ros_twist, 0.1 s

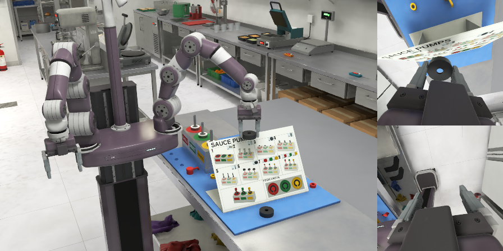R 360 -311 345, 0 0 -100, 0 -100 0, 94. L 326 451 308, 1 1 -100, 48 88 1, 58. Base. Camera 1747 -428 1023, -85 36 -37, 41 91 -4

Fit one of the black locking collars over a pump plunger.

right_twist: {linear: {x: 0.000, y: 0.000, z: 0.000}, angular: {x: 0.00, y: 0.00, z: 0.00}}
right_gripper: {position: 0.094}
left_twist: {linear: {x: -0.212, y: -0.061, z: 0.079}, angular: {x: -0.02, y: 0.01, z: 1.20}}
left_gripper: {position: 0.047}
cmd_vel: {linear: {x: 0.000, y: 0.000}, angular: {z: 0.00}}
